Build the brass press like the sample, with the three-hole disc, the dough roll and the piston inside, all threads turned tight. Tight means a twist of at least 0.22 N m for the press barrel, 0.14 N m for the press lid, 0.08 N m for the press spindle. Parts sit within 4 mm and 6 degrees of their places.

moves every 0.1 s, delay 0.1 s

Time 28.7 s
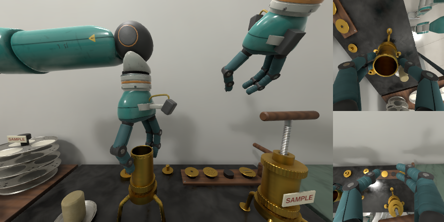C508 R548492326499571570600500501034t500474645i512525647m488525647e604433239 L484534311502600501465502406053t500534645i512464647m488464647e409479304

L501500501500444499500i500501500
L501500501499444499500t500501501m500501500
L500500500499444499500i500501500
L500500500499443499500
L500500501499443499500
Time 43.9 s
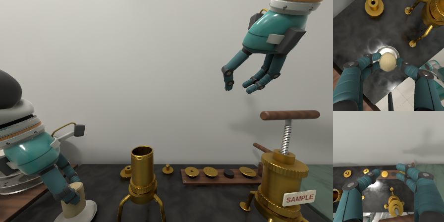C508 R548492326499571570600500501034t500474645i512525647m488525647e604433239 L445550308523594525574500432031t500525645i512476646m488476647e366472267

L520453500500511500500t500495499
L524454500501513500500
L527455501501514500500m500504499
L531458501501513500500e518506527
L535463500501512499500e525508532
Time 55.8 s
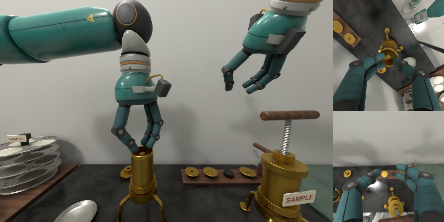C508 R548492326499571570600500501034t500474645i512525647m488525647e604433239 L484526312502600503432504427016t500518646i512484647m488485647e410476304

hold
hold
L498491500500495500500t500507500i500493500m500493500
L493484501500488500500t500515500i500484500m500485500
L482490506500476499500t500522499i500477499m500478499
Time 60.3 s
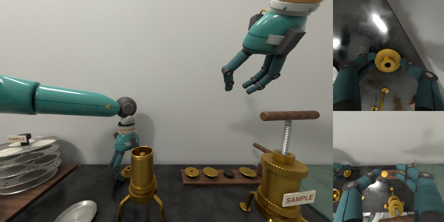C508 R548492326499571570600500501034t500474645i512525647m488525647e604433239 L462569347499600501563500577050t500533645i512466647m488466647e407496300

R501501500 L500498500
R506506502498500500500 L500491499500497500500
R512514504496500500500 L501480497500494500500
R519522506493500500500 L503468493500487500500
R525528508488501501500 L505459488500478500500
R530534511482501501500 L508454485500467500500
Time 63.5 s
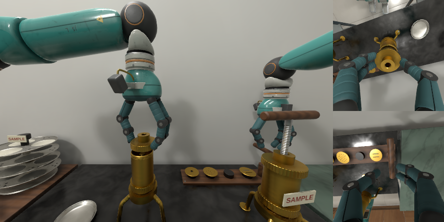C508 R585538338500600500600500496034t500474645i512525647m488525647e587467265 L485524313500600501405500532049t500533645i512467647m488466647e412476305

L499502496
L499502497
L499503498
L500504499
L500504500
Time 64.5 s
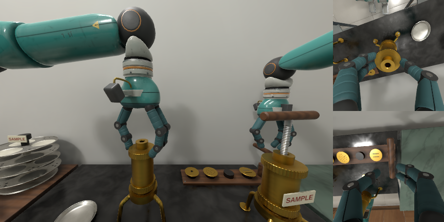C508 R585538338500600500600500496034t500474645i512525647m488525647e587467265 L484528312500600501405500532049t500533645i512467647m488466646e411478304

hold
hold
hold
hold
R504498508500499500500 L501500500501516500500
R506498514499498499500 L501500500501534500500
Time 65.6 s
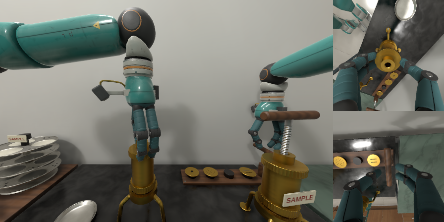C508 R588541343501600499600499498028t500477645i512522647m488522647e575476270 L484528312500600501463499593049t500533645i512467647m488466646e411478304

Rt500505500i500494500m500495500 L502500500500558500500
R500502500t500505500i500494500m500495500 L502500500500559500500
Rt500505500i500494500m500495500 L501500499500559500500
Rt500505500i500494500m500495500 L501501499500558500500
Rt500499500i500499500m500495500 L501500499500558501500e502497501
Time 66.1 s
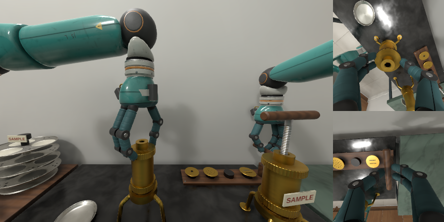C508 R588543343501600499600499498013t500484646i512514647m488515647e575477270 L485528312500600500566500575049t500533645i512467647m488466646e412479305

R500500500t500503499i500496499m500497499 L501500499500558500500
Rt500511496i500492496m500494497 L501501499500559500500
Rt500517492i500487494m500490495 L501500499500559500500
Rt500518492i500486494m500488495 L500500499500559500500
L500500499500558500500
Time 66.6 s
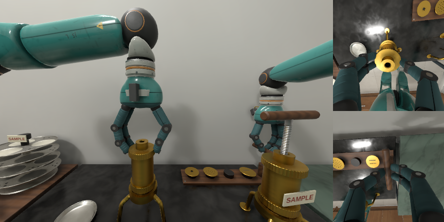C508 R588543343501600499600499498010t500485645i512512647m488513646e575477270 L485528312499600500597501476049t500533645i512467647m488466646e412479305

Rm500488495 L500500499500558500500
L500500499499558500500
L500500500499559500500
L500501500500559500500
L499500500500558500500e499497499
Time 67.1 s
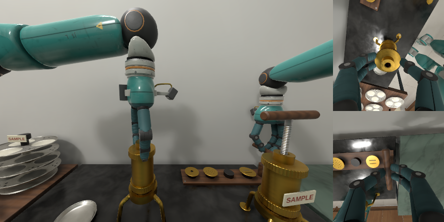C508 R588543343501600499600499498009t500486645i512512647m488513646e575477270 L485528312499600500523500403049t500533645i512467647m488466646e412479305

L499500500500558500500
L500501500500557500500t500486497i500512497m500511498
L500501500500554500500t500495499i500504499m500504499
L500501501499544500500t500501500i500499500m500499500
L500501500499511500500t500502500i500498500m500498500
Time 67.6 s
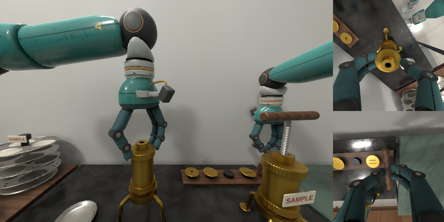C508 R588543343501600499600499498009t500486645i512512647m488513646e574478271 L485528312499600501427500432050t500534645i512467647m488466646e412479305

L500501500500475500500t500502500i500497500m500497500
L500500500501456500500t500503500i500496500m500496500
L501500500500448500500t500508500i500493500m500493500
L501500500500447500500m500495500
L500500500500446500500t500504500
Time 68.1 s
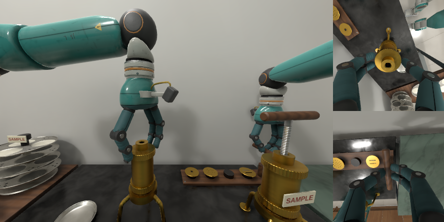C508 R588543343501600499600499498009t500486645i512512647m488513646e574478271 L485528312499600500449500414058t500538645i512463647m488462646e412479305

L500500500500446500500
L500500500500446500500
L501500500500446500500
L501500500501446500500e501496501
L500500501501446500500
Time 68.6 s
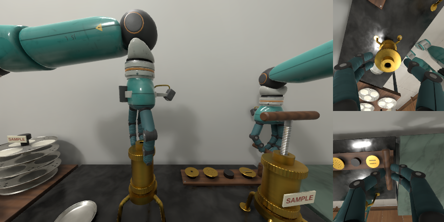C508 R588543343501600499600499498009t500486645i512512647m488513646e574478271 L485528312500600500554500416068t500543645i512458647m488458646e412480305

L500499501500446500500
L500499501500446500500
L500500500500446500500
L500500500500447500500
L500500500500447500500
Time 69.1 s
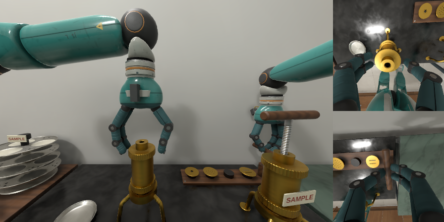C508 R588543343501600499600499498009t500486645i512512647m488513646e575477270 L485528312500600500600500502068t500543645i512458647m488458646e412478305

L500500500500447500500
L499501501500446500500
L499501501500447500500
L499500500500447499500t500496500i500504500m500504500
L500500500500452499500t500495500i500505500m500505500
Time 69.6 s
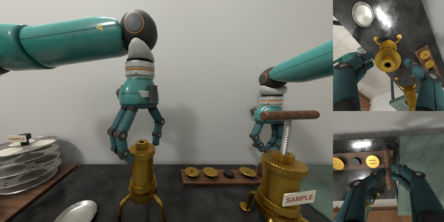C508 R588543343501600499600499498009t500486645i512512647m488513646e575477270 L485528312500600500552500585068t500543645i512458647m488458646e412479305

L500500500500460500500t500495500i500505500m500505500
L500500500500476500500t500495500i500505500m500505500
L500500500500491500500t500495500i500505500m500505500
Lt500495500i500505500m500505500
Lt500495500i500500499m500500501
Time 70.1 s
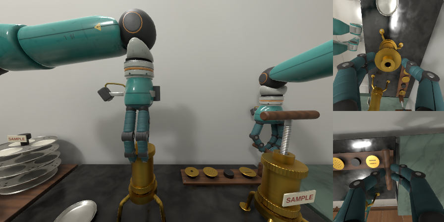C508 R588543343501600499600499498009t500486645i512512647m488513646e575477270 L485528312500600501496499600054t500536646i512464647m488465646e411479305

R500498500 L500500500500503500500t500494499i500505499m500504499
R500491500 L500500500500516501500t500488497i500510498m500510498
R500481500 L500500500500531501500t500482495i500515497m500515497
R500473500 L500500500500544501500
R499469500500499500500 L500500500500553500500i500516497m500515497
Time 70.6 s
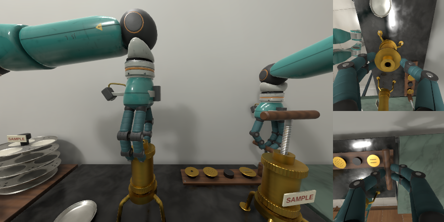C508 R588539343501600499600499498009t500486645i512512647m488513646e576475270 L485528312500600500520500598050t500533645i512465646m488466646e412479305

R491472497500494500500 L500500500499556500500
R482477494500489500500 L500500500499557500500
R473479491500485500500e513474491 L500500500500557500500e500496500
R465480489499481501500e508474492 L500500500500557500500
R460481488500477501500e505477493 L500500500500558500500
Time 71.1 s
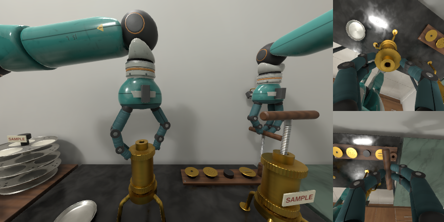C508 R582526341501600500600499509009t500486645i512512647m488513646e582463267 L485528312499600500590501544050t500533645i512466646m488466646e412479305

R460485487500475501500 L500500500500557500500
R460483487500471501500 L500500500500557500500
R460486487499467501500 L500500500500557500500
R459486488499463501500 L501500500500558500500
R459485488500461501500e492489501 L501500500500557500500
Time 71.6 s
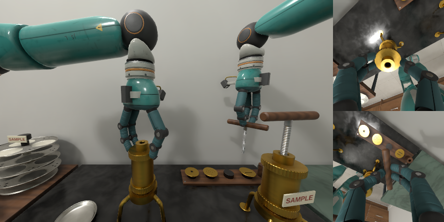C508 R561517335501600500584500554009t500486645i512512647m488513646e582454265 L485529312499600500582501442050t500533645i512466646m488466646e412479305

R463487488500462501500e491490501 L500500500499556500500
R468489489500465501500e491493502 L500500500499557500500
R475491492500472501500 L501500500500558500500
R483495495500481501500 L501500500500557500500
R492497498500490501500 L501500500500557500500
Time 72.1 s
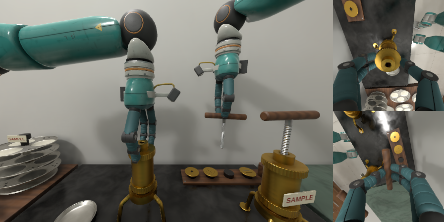C508 R540510329500600500530500595009t500486645i512512647m488513646e578449265 L485528312499600500489500401050t500533645i512466646m488467646e412479305

L501500500500556500500t500486497i500511498m500511498
L501500500499552500500t500495500i500504500m500504500
L501500500499542500500t500501500i500499500m500499500
L501500499500509500500t500502500i500498500m500498500
L500500499500474500500t500502500i500496500m500496500
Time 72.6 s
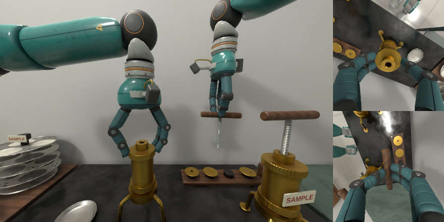C508 R537509328500600500517500598009t500486645i512512647m488513646e577449266 L484528312499600500410499456051t500535646i512466646m488466647e412479305

L500500499500453500500t500503500i500495500m500495500
L500500500500446500500t500507500i500494500m500493500e499497500
L501500500501445500500m500495500
L500500500501443500500t500504500
L500500500500443500500t500501500
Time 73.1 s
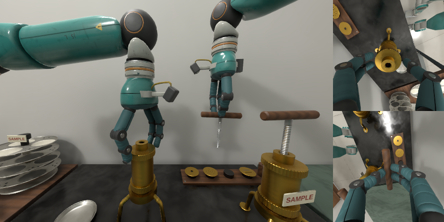C508 R537509328500600500518500598009t500486645i512512647m488513646e577449266 L485528312499600500461500408066t500542646i512460646m488459647e412478305

L500500500500443500500
L501500500500444500500
L501500500500444500500
L500500500500443500500
L500500500500443500500
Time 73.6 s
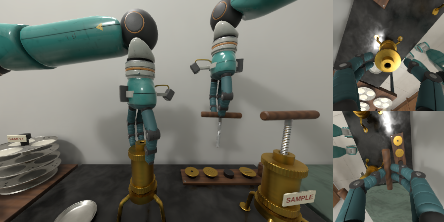C508 R537509328500600500518500598009t500486645i512512647m488513646e577449266 L485528312499600500561500421067t500543646i512459646m488458647e412479305

L500500501501444500500
L500500501501444500500
L500500500500444500500
L500500500500443500500
L500500501500443500500
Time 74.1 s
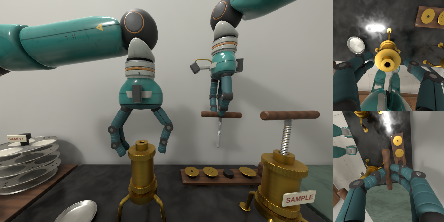C508 R537509328500600500518500598009t500486645i512512647m488513646e577449266 L485528312500600500599500514067t500543646i512459646m488458647e412479305

L500500501500445500500t500496500i500504500m500504500
L499500500500449500500t500495500i500505500m500505500
L499500500500458500500t500495500i500505500m500505500
L500500500500475500500t500495500i500505500m500505500
L500500500500491500500t500495500i500505500m500505500
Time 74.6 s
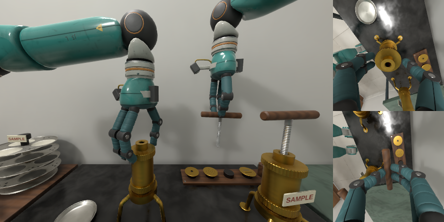C508 R537509328500600500518500598009t500486645i512512647m488513646e577449266 L485528312500600500546500589059t500539646i512463646m488462647e412480305

Lt500495500i500505500m500505500
Lt500500499i500499500m500505500
L500500500500503500500t500495499i500503500m500503500
L501500500500514500500t500488498i500509499m500508499e500496500
L501500500500528500500t500481496i500514497m500512497
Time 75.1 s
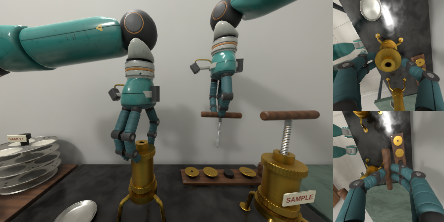C508 R537509328500600500518500598009t500486645i512512647m488513646e577449266 L485528312500600500539500592054t500536645i512465647m488466647e412480305

L500500500500540500500i500514497m500513497
L500501500500548500500t500482495i500516497m500515497
L500500500500551500500
L500500500500552500500
L500500500500551500500
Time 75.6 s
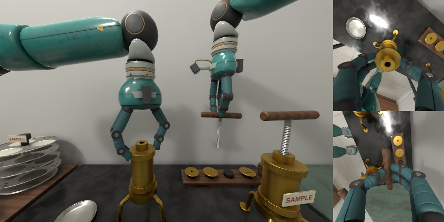C508 R537509328500600500518500598009t500486645i512512647m488513646e577449266 L485529312499600500592501540050t500533645i512466646m488467647e412479305

L500500500500551500500
L500500500500552499500
L500500500500552499500
L501500500500552500500
R500500500 L501500501500552500500
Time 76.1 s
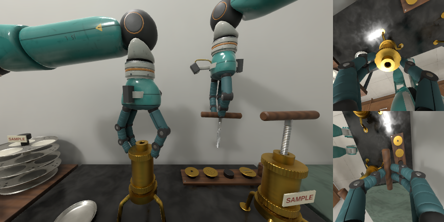C508 R537509328500600500518500598009t500486645i512512647m488513646e577449266 L485529312499600500585501448050t500533645i512466646m488467647e412479305

L501500501499552500500
L501500500499552500500
L501500500500552499500
L501500500500551499500e498497500
L501500500499544500500
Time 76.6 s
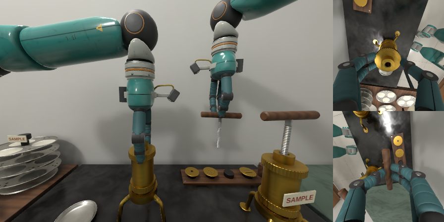C508 R537509328500600500518500598009t500486645i512512647m488513646e578449266 L485529312499600500505501400050t500533645i512466646m488467647e412479305

L501500500499536500500
L502501499499527499500
L502501499500520500500
L503501498500513500500
hold
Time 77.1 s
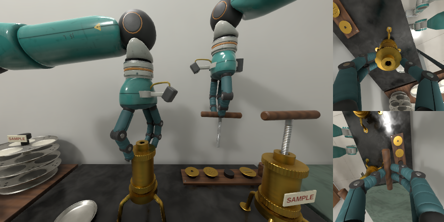C508 R537509328500600500518500598009t500486645i512512647m488513646e578449266 L484528312499600501449500414050t500534645i512466647m488469646e412478305

Lt500481496m500511498
hold
Lt500486497i500512498m500508498
Lt500495499i500504499m500503499
L505500497t500501500i500499500m500499500
Lt500502500i500498500m500498500
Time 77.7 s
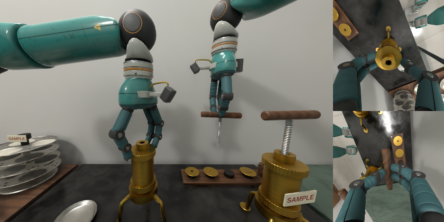C508 R537509328500600500518500598009t500486645i512512647m488513646e578449266 L484528312499600501445500416051t500535645i512465646m488468646e411478305

L503498498t500502500i500497500m500498500
L501490498t500503500i500495500m500497500
L499482500t500509500i500492500m500489500
L495475503502497500500t500507500
R498499499 L489472506505492500500m500493500
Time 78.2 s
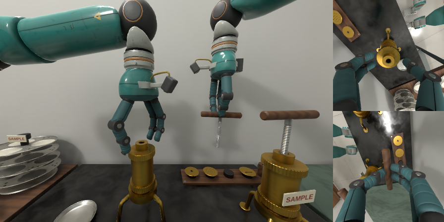C508 R537509328500600500518500598009t500486645i512512647m488513646e578449266 L484523312500600501445500417066t500543645i512459647m488460647e412476305

R490497497500496500500 L478471512509485499500t500501500m500498500
R480494493500490500500 L467471517513479497500
R467490489500482500500 L461472520518472495500
R457487486500473500500e478492504 L458474522523466492500
R452485485500462500500e473492504 L458477522525464487500
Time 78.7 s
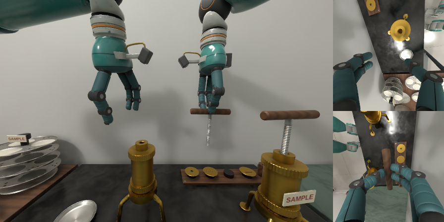C508 R529506325500600500503500600009t500486645i512512647m488513646e574448266 L471508319500598521474520406071t500545645i512457646m488456647e399467299

R450484485500453501500e472494505 L459478522525464483500
R449486484500450501500e470497505 L459480523523468482500
R450486484500453501500e468498504 L459481523520473483500
R452485485501462501500e467496502 L463481522515480485500
R458491487500472500500e469498501 L469488518510488489500
